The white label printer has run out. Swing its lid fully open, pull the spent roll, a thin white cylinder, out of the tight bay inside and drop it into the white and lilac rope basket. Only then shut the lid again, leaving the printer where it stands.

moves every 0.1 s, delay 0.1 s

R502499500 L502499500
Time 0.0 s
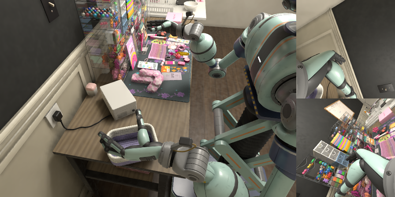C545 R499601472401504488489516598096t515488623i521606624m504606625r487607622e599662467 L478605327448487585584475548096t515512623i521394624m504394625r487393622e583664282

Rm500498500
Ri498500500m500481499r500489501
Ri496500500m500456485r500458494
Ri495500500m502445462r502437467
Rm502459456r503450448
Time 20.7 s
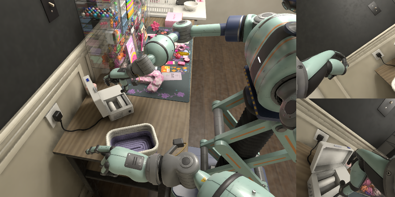C545 R457650414478597508410477536037t515511614i515583614m506544574r490540566e543605467 L470621304440579512578561485000t533422594i529390621m505459564r490463559e575579234

R497515499494500485500
R498511500495500489500
R500508500497500492500
hold
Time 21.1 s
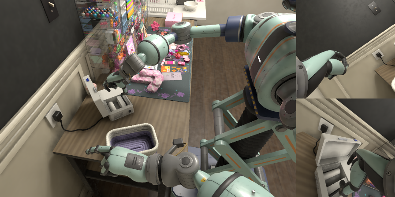C545 R457656413498600501407498538037t515511614i515583614m506544574r490540566e541605463 L470621304440579512578561485000t533422594i529390621m505459564r490463559e575579234

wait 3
Ri500500501 L504500497
Rt500497502i500504504
Rt501491508i499511509
Rt500484510i500518509
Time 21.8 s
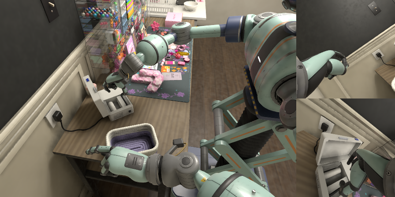C545 R456657413500600500407500538038t515510614i515584616m506544574r490540566e541605463 L470621304440579512578561485000t533422594i529390621m505459564r490463559e575579234

Rt500481506
Rt500488502i501510501
Rt500494500
Rt499497499
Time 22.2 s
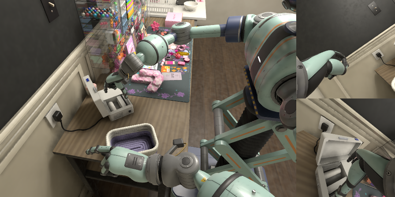C545 R456657413500600500407500538068t516491624i515603624m506544574r490540566e541605463 L470621304440579512578561485000t533422594i529390621m505459564r490463559e575579234

hold
R501500499t499503501i500498501
R501503498t500507502i500495501
R500507497500501500500t500510501i500492501
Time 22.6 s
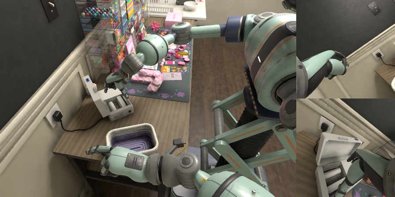C545 R456657413500600500407500538069t515490624i515603625m506544574r490540566e541605462 L470621304440579512578561485000t533422594i529390621m505459564r490463559e575579234

R500508497t500510500i500491500
R500508497t500510500i500490500
R499508498t500510500i500490500
R499508498500501500500t500511500i500490500
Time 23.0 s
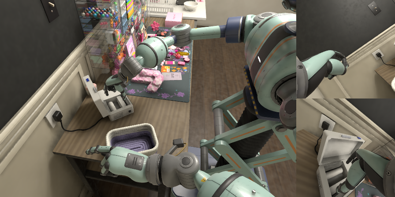C545 R455661412500600500408500539049t515503625i515590625m506544574r490540566e541607460 L470621304440579512578561485000t533422594i529390621m505459564r490463559e575579234

R500507497t500511500i500489500
R500507496t500511500i500489500
R500508497t500510500i500495500
R499508498499501500500i500495500
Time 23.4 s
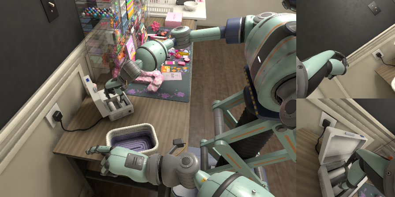C545 R454664411500600500408500539029t515516625i515577625m506544574r490540566e540609458 L470621304440579512578561485000t533422594i529390621m505459564r490463559e575579234

R499508497t500502500i500496500
R500508497t500499500i500498500
R501508497t501511498i501487498m500500498r500500498
R501508498t500501500i500499500m501500500r500500499
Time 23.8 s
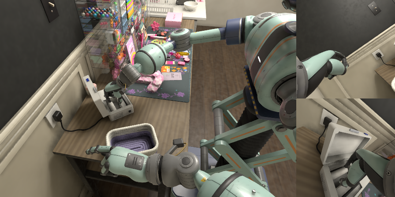C545 R454668410500600499408501540024t515520625i515574626m506544574r490540566e540611456 L470621304440579512578561485000t533422594i529390621m505459564r490463559e575579234

R501510499t500508499i500492499m500500499
R502511500t499496501i499505501m500500501r500500501
R502510500
R502509500t500499500i500500501e498503490
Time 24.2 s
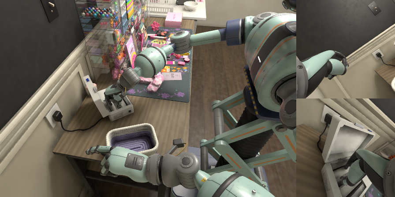C545 R453672410500600500408500540015t515526624i515567625m506544573r490540565e541613455 L470621304440579512578561485000t533422594i529390621m505459564r490463559e575579234

R503506503t500505499i500496499
R504505506t502515497i502486497m500500498r500500498
R504505506500501499500t503528491i504474490m500500497r500500497
R504504505t503527490i504474490m500500497r500500497
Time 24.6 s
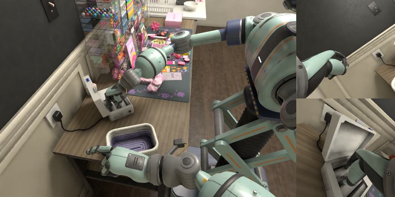C545 R453674411499600500408499540010t515529623i516565624m506544573r490540566e541613455 L470621304440579512578561485000t533422594i529390621m505459564r490463559e575579234

R505503504t503528486i505473486m500500497r500500497
R505501504t504528484i505475485m500500497r500500497
Rt504529484i505475485m500500497r500500497
R504500502t499490504i498511505m500500505r500500505
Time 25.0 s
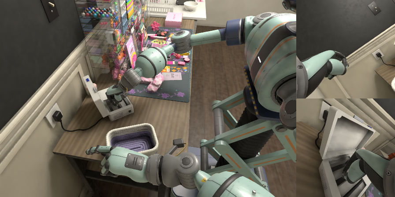C545 R454674413500600500409500541000t516542620i518550620m506544569r490540561e541613457 L470621304440579512578561485000t533422594i529390621m505459564r490463559e575579234

R503496501t500503501i499501502m500500505r500500505
R502492501t501508498i500496499m500500502r500500503
R500493499t501502499i500501500m499500500
R499495498t500485502i499514502m500500501r500500501
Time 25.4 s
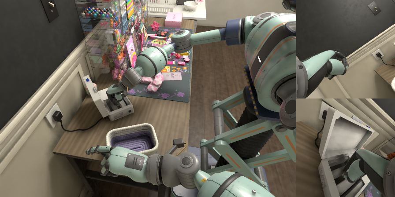C545 R455673413500600500409500541000t515542622i517553623m506544572r490540565e541612458 L470621304440579512578561485000t533422594i529390621m505459564r490463559e575579234

R499497497t499476503i498522503m500500502
R498497497t499479502i498520502
R498498497
R499498497
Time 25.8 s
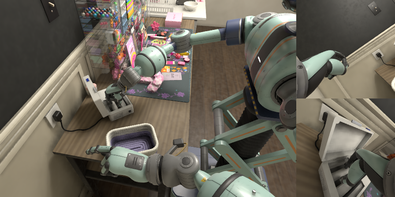C545 R453672412500600500409500541024t515520625i515574625m506544574r490540566e541612456 L470621304440579512578561485000t533422594i529390621m505459564r490463559e575579234

Ri500501500
hold
hold
hold
hold
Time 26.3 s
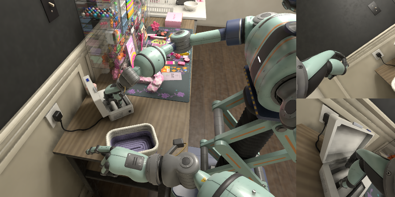C545 R453672411500600500409500541028t514517624i515576625m506544574r490540566e540612455 L470621304440579512578561485000t533422594i529390621m505459564r490463559e575579234

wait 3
R502505501
R502511501
R502512501
R502510500
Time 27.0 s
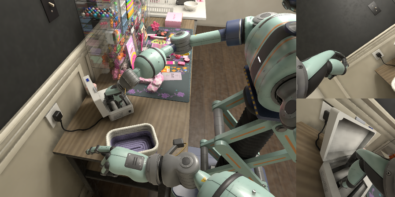C545 R453675412500600500409500541028t515518624i515576625m506544574r490540566e541613455 L470621304440579512578561485000t533422594i529390621m505459564r490463559e575579234

R502509499t500499500
R503510500
R503509500500499500500t499501500i501499500
R503509500t499506499i501494499m500500499r500500499
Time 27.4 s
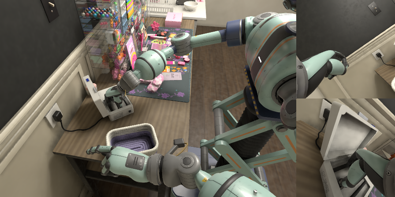C545 R452677412499600500409499541026t517519624i514575625m506544574r490540566e541615454 L470621304440579512578561485000t533422594i529390621m505459564r490463559e575579234

R503507500t499508499i502493499m500500497r500500497
R503503500
R503498500m500500497r500500497
R503493500i501494500m500500497r500500497
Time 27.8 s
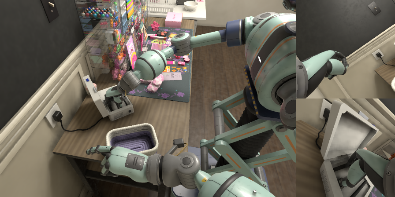C545 R452677412499600500409499541023t517521624i515574625m506544571r490540563e541615454 L470621304440579512578561485000t533422594i529390621m505459564r490463559e575579234

R502488500t499505500i500495500m500500497e496493494
R502483500t500504500i500496500m500500497r500501497 L504499497500500501500
R502480500t500505499i500494499m500500497
R502480500t500498501i499501501m500500506r500500506
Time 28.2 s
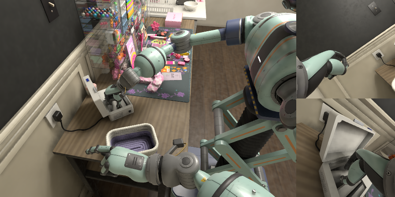C545 R453672412500600500408500540012t515529624i516566624m506544567r490541560e541612455 L470621304440579512577561485000t533422594i529390621m505459564r490463559e575579234

R502486500t499501501i499499501
Ri499499501
Rt500504500i500496500
Rt500505500i500495500
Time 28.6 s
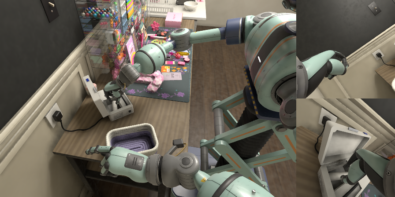C545 R453668412500600500408500540010t515530624i515565625m506543573r490540566e540610457 L470621304440579512578561485000t533422594i529390621m505459564r490463559e575579234

Ri501495500
R502499500t500504500i501495500
Rt500504500i501495500
Rt500504500i500495500
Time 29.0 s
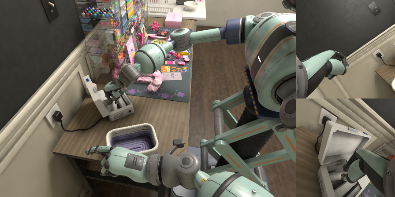C545 R453668412500600500408500540001t515535624i516558626m506544574r490540566e540610457 L470621304440579512578561485000t533422594i529390621m505459564r490463559e575579234

Rt500504500i500495500
Rt500504500i501495500
Rt500498500i500501500
R502500500t500493500i499507500
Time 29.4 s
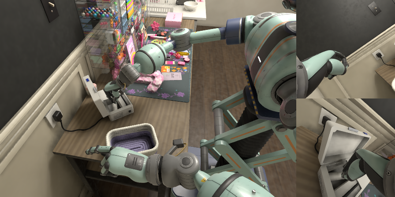C545 R453668412500600500408500540000t515539624i517554626m506544574r490540566e540610457 L470621304440579512578561485000t533422594i529390621m505459564r490463559e575579234

R502502500500501500500t500490500i499511500
R501503499t500489500i499512500
R501504499t500489500i499512500
R502504499t500489500i499511500
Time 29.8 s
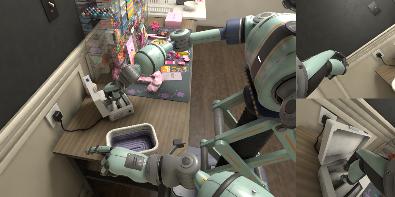C545 R452669412500600500409500541011t515528624i516565626m506544574r490540566e540611456 L470621304440579512578561485000t533422594i529390621m505459564r490463559e575579234

R502505499
R502505499
R502506500
R502506500
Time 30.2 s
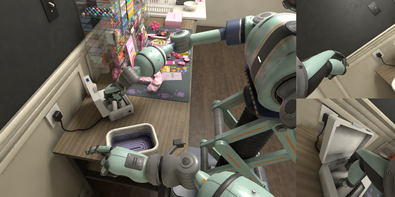C545 R452672411500600500409500541025t515519624i515574626m506544574r490540566e541612455 L470621304440579512578561485000t533422594i529390621m505459564r490463559e575579234

R502507500
R502508500
R502509500
R502508499
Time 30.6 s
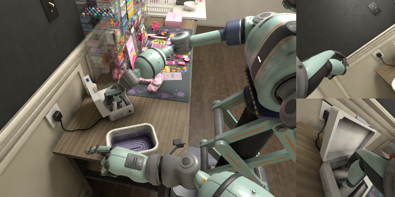C545 R452675412500600500409500541025t515519624i515574626m506544574r490540566e541614454 L470621304440579512578561485000t533422594i529390621m505459564r490463559e575579234

R502507499
R502506500
R502505500t499499500
R502503500i501502500
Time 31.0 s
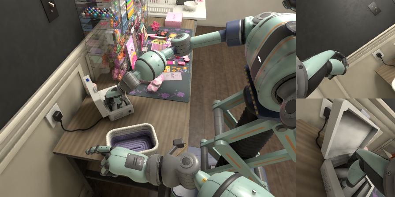C545 R452678411500600500409500541024t516520624i514573626m506544574r490540566e541615453 L470621304440579512577561485000t533422594i529390621m505459564r490463559e575579234

Rt498498500
hold
Rt498503500i500496500
Rt499505500i501495500
Rt499505500i501494500
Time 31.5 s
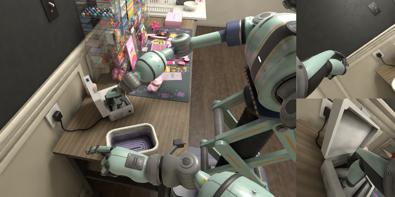C545 R452679411500600500409500541020t515523624i515571626m506544574r490540566e541616453 L470621304440579512577561485000t533422594i529390621m505459564r490463559e575579234

Rt500505500i500494500
Rt500505500i500495500
Rt500502499i500497499
Rt500506498i501493498m500500498r500500498
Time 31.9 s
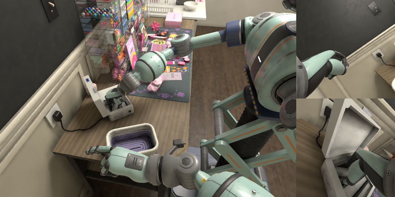C545 R452679411500600500409500541015t515526625i515567626m506544574r490540566e541616453 L470621304440579512577561485000t533422594i529390621m505459564r490463559e575579234

Ri501494498m500500497r500500497
Rm500500497r500500497
Rt501504500i500497500m500500497r500500497
Rt501503500m500500497
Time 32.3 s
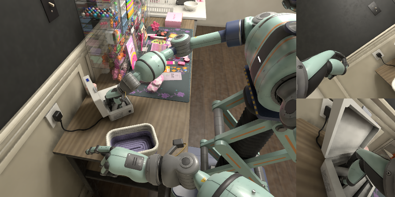C545 R452679412500600500409500541013t515527624i516565625m507544570r490540562e541616453 L470621304440579512578561485000t533422594i529390621m505459564r490463559e575579234

Rr500501498
R502498499t501504499i500495499
R502495499
R502492500
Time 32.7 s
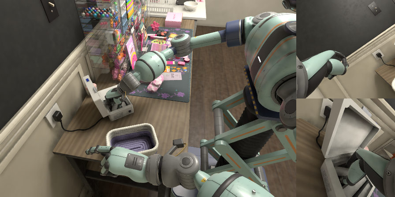C545 R452679411500600500409500541013t515527624i515565626m507544568r490541560e541616453 L470621304440579512578561485000t533422594i529390621m505459564r490463559e575579234

R502489500
R502487500
R502486500
R502484500
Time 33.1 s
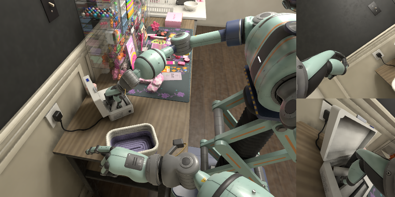C545 R452674411500600500409500541012t515527624i515564625m507544568r490541560e541614455 L470621304440579512578561485000t533422594i529390621m505459564r490463559e575579234

R502483500e495492494
R502481500e495490495
R501480500
R502481500t500504500
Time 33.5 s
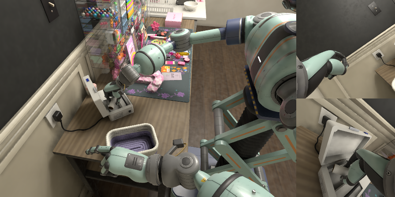C545 R452668411500600500409500541011t516528624i515564625m507544568r490541560e540611456 L470621304440579512578561485000t533422594i529390621m505459564r490463559e575579234

R502482501
R502487500
Rt500504499i501496499
hold
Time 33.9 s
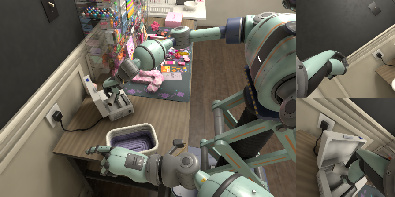C545 R452661411500600500409500541010t516529624i515564625m507544568r490541560e540608457 L470621304440579512577561485000t533422594i529390621m505459564r490463559e575579234

hold
R508491502502500505500
R515483504504499509500
R521478502505498513500
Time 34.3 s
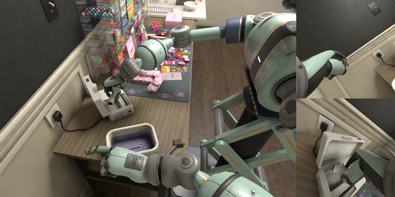C545 R455658412493600503409493540010t516529624i516563625m507544568r490541560e541607461 L470621304440579512578561485000t533422594i529390621m505459564r490463559e575579234

R523477495505495515500e506497516
R522483480503490514500e504499509
R519491468501486512500e501504500
R517497461500483510500i500496499m500500499e500508496
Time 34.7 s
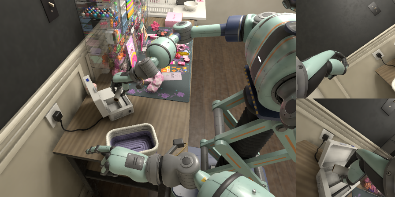C545 R462651405473596505408472528010t516529624i516563625m507544568r490541560e544606467 L470621304440579512577561485000t533422594i529390621m505459564r490463559e575579234

R516498459500483509500e499507494
R516498459499483509500
R516498459499482509500m500500501
R515498461500483509500
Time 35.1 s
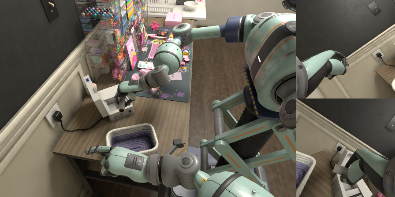C545 R467651388460592496408460504010t516529624i515563625m507544567r490541560e543610465 L470621304440579512577561485000t533422594i529390621m505459564r490463559e575579234

R516498459499482509500e498507490
R515498460499483509500e497505489
R515498461499483509500
R515499461499482509500
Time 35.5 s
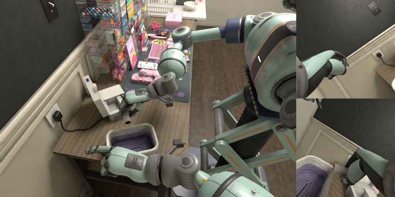C545 R473650370451586484416448482010t516529624i515563625m507544568r490541560e543612461 L470621304440579512578561485000t533422594i529390621m505459564r490463559e575579234

R515499461499483509500
R513506466500485508500e499510487
R511513471500487506500e500512487
R507521482500492504500e503516490
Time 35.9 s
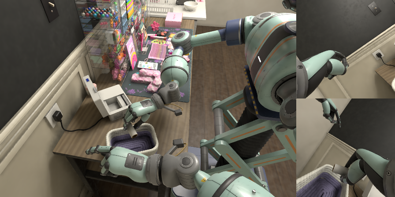C545 R477653355446580473429440464010t516529624i515563625m507544568r490541560e543617456 L470621304440579512578561485000t533422594i529390621m505459564r490463559e575579234

R504526491499496502500e506519492
R502528498e507519494
R501527500e507518494
R501526500e507517494
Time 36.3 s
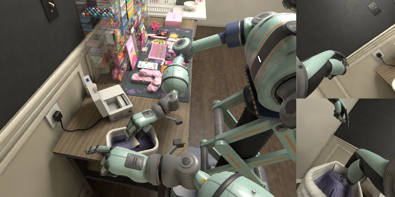C545 R478665353446579470431438462010t516529624i515563625m507544568r490541560e545624454 L470621304440579512578561485000t533422594i529390621m505459564r490463559e575579234

R501522500e506514493
R502513500
hold
hold
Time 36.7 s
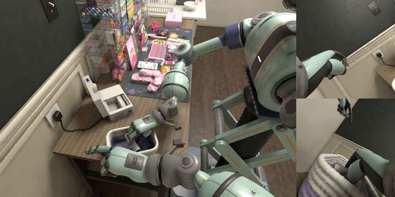C545 R478671353446579470431438462010t516529624i515563625m507544568r490541560e547628453 L470621304440579512577561485000t533422594i529390621m505459564r490463559e575579234

hold
Rt499504499
hold
R500499500
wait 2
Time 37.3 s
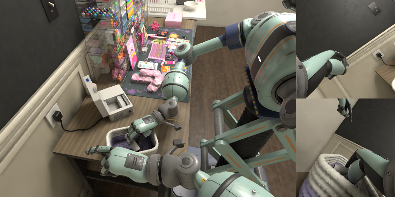C545 R478671353446579470431438462010t515529624i515563625m507544568r490541560e547628453 L470621304440579512578561485000t533422594i529390621m505459564r490463559e575579234

R501498499
hold
Rt500503499i501497499
Rt500501500i500499500
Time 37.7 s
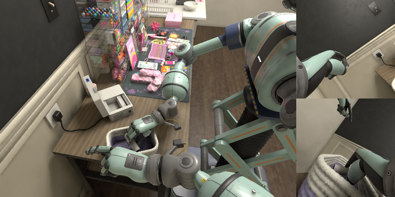C545 R478671353446579470431438462010t515529624i515563625m507544568r490541560e547628453 L470621304440579512578561485000t533422594i529390621m505459564r490463559e575579234

Rt500499500i500501500
hold
Rt500499500i500501500
Rt500499500i500501500
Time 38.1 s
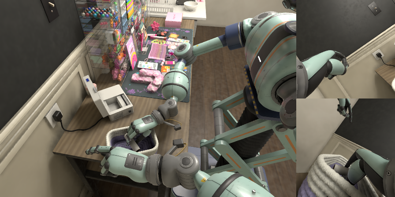C545 R478671353446579470431438462012t515527624i515565625m507544568r490541560e547628453 L470621304440579512578561485000t533422594i529390621m505459564r490463559e575579234

Rt500497500i500503500
Rt500494500i500507500m500500502r500500502
Rt500491500i499510500m500499503r500499503
Rt500491500i499510500m500499503r500499504
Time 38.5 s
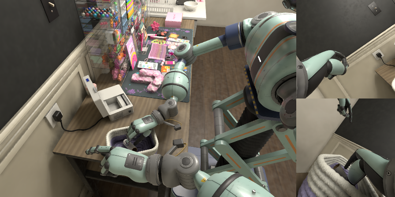C545 R478671353446579470431438462021t515522624i515572625m507543570r490541562e547628453 L470621304440579512577561485000t533422594i529390621m505459564r490463559e575579234

Rm500500504r500499503
Ri500503500r500500502
hold
Rr500500501
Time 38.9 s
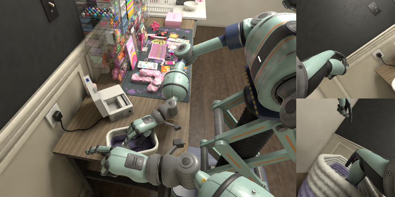C545 R478671353446579470431438462030t515516624i515578625m507543574r490540565e547628453 L470621304440579512578561485000t533422594i529390621m505459564r490463559e575579234

R502498500
R502490500
R501479500
R501469500
R501463500e489476504
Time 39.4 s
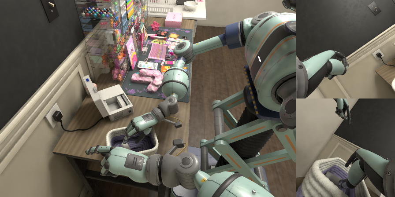C545 R478665353446579470431438462030t515515624i515578625m507543574r490540566e546626454 L470621304440579512578561485000t533422594i529390621m505459564r490463559e575579234

R500460502e488472505
R497460505501501500500t500498500i500502500e490472506
R490464513501503500500t500495500i500505500e493474508
R482468521500504499500t500492500i500508500e495474511
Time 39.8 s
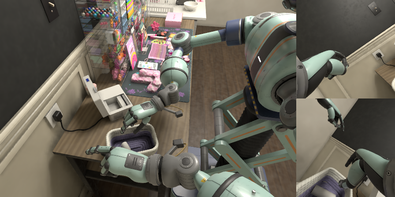C545 R476649354446579471431439463032t515515624i515579625m507543574r490540566e542616456 L470621304440579512577561485000t533422594i529390621m505459564r490463559e575579234

R476473526500505499500t500490500i500510500
R475477528501506499500t500489500i500511500
R480483523501505499500t500488500i500511500
R485487517501504499500
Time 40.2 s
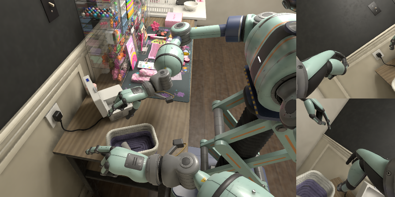C545 R465637367445580476427440468053t514501624i515594626m507543574r490540566e541604463 L470621304440579512578561485000t533422594i529390621m505459564r490463559e575579234

R493493509t501496500
hold
hold
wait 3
R502500499
